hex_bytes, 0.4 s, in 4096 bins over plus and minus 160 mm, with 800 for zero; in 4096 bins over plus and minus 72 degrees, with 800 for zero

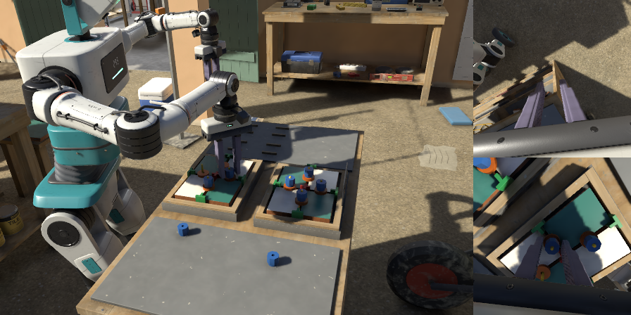R -47 595 1002, 0 100 0, -91 0 -41, 35. L -116 533 1563, 0 100 0, 63 0 78, 29. Camera 659, -2 48 88, 100 4 0

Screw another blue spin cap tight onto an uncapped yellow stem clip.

7F88007AD80280A7FAB7B800800800800800800C5A
